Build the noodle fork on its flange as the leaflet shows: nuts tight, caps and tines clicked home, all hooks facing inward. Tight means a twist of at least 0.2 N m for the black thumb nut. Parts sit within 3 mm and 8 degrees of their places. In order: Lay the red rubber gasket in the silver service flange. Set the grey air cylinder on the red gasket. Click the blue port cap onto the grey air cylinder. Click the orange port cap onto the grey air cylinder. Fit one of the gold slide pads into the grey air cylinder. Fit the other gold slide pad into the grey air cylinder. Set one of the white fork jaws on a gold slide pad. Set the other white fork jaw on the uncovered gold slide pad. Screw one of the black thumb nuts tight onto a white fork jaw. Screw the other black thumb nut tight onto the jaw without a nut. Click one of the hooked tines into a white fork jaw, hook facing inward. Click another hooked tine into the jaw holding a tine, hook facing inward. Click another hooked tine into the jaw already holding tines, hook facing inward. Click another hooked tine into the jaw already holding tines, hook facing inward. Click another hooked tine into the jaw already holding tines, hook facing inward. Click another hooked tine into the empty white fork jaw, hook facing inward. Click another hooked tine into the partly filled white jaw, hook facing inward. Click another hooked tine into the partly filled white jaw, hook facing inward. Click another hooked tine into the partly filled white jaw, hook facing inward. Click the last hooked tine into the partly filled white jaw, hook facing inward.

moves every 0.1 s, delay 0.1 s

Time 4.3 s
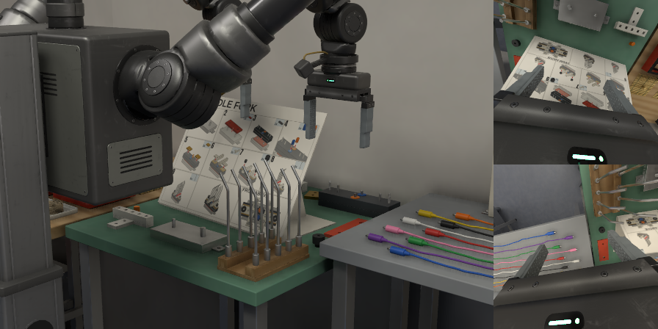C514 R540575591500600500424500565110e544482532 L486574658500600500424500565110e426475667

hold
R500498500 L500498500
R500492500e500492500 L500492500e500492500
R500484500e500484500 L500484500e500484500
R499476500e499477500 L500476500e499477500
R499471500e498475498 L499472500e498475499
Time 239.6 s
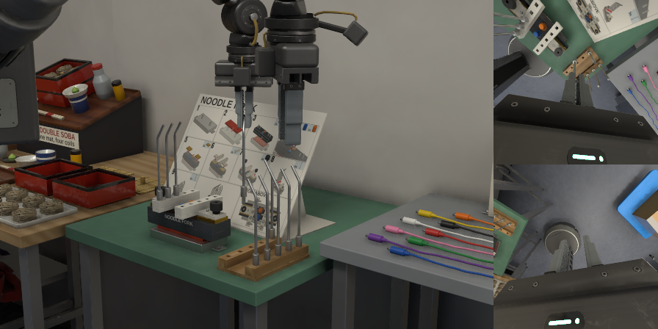C514 R513554496499600500517500401028e481473446 L495572621500600500596500473004e449474656

L475495519500544500500
L474495518500543500500e483490521
L474496518500543501500e483493522
L475496519500543501500
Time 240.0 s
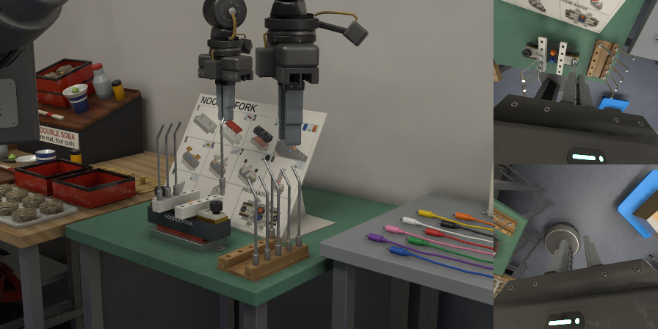C514 R513554496499600500517500402028e481473446 L485570629500600500563500423004e442470664

L475496519500544500500e481497525
L475496518500544500500e481499525
L476498518500543500500e481497521
L478500517500543501500e484502521
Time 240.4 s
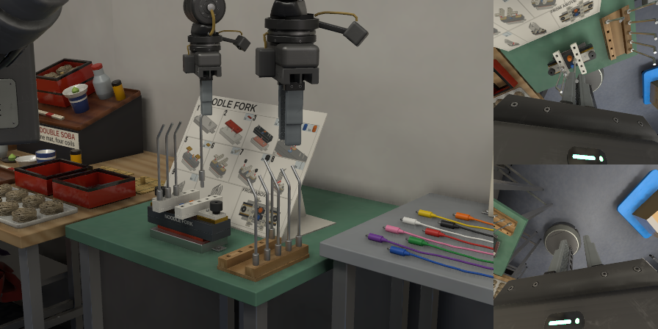C514 R513554496499600500517500401028e481473446 L475569636500600500506500400004e434468674

L480503514500542500500e487507520
L485507511500539500500
L490509508500534500500
L494509504500526501500
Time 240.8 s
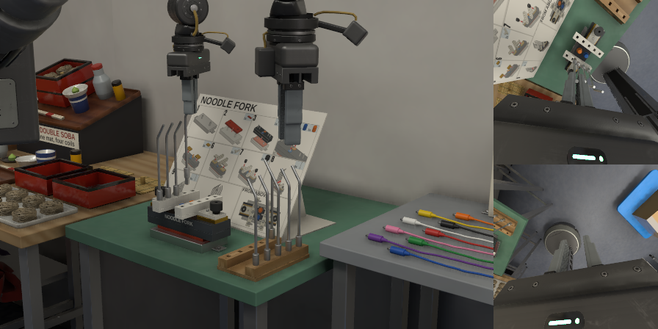C514 R513554496499600500517500401028e481473446 L467571642501600500452500413004e429470680

L497508502500518501500e502509504
L499505500500509500500e502508504
L500502500
hold
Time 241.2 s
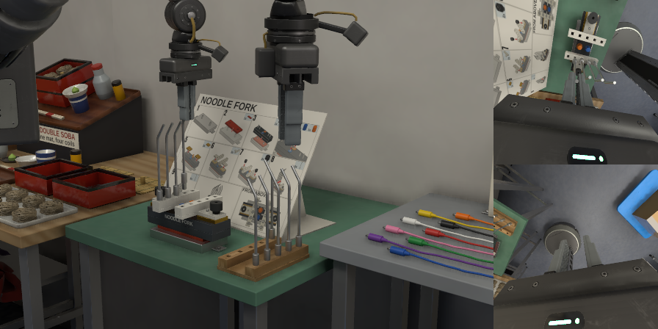C514 R513554496499600500517500401028e481473446 L466574642500600500434500425004e430473682

L499500500500500500500
hold
hold
hold
L500502500500501500500
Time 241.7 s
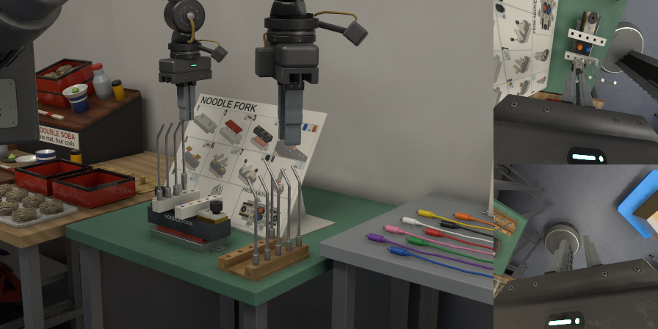C514 R513554496499600500517500402028e481473446 L466574642500600500434500425004e430473682

L500504499
L500505499
L500505500
L500505500
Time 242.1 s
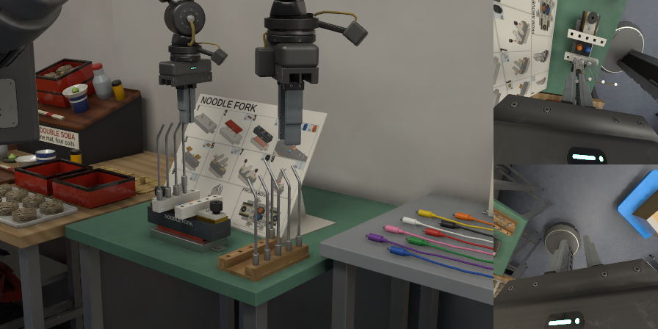C514 R513554496499600500517500401028e481473446 L466576642500600500433500426004e431474682

L500505500
L500505500
L500505500
L500505500
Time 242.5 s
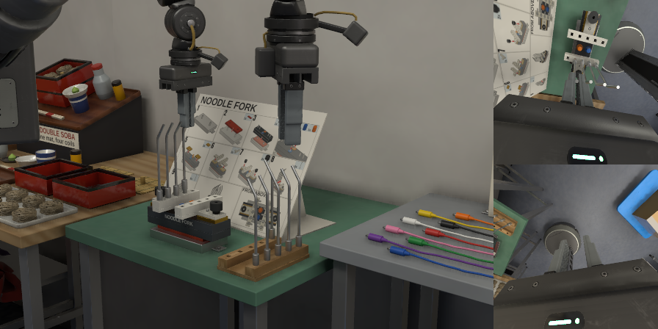C514 R513554496499600500517500402028e481473446 L466578642500600500433500426004e432476682

L500506500
L500506500
L500505500
L500508501
